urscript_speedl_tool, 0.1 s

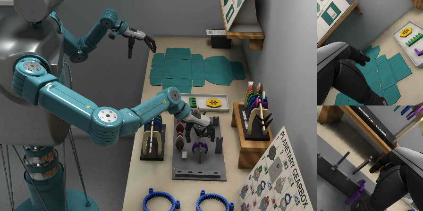R 153 928 1210, 8 100 0, 99 -8 -5, 48, tips 15 3 125, 15 90 125, 6 43 74. L -80 826 1734, 20 98 2, -97 21 -10, 96, tips 15 12 123, 21 -106 124, 4 -106 125. Base. Camera 1013, 0 54 84, 100 0 0

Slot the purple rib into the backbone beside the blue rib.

speedl(in_tool([0.000, 0.000, 0.000, -0.01, -0.03, 0.00]), a=5) # right
rq_move(125) # right
set_thumb([0.000, 0.000, 0.000]) # right
set_index([0.000, 0.000, 0.000]) # right
set_middle([0.000, 0.000, 0.000]) # right
speedl(in_tool([0.000, 0.000, 0.000, 0.00, 0.00, 0.00]), a=5) # left
rq_move(0) # left
set_thumb([0.000, 0.000, 0.000]) # left
set_index([0.000, 0.000, 0.000]) # left
set_middle([0.000, 0.000, 0.000]) # left
set_base([0.000, 0.000, 0.00])
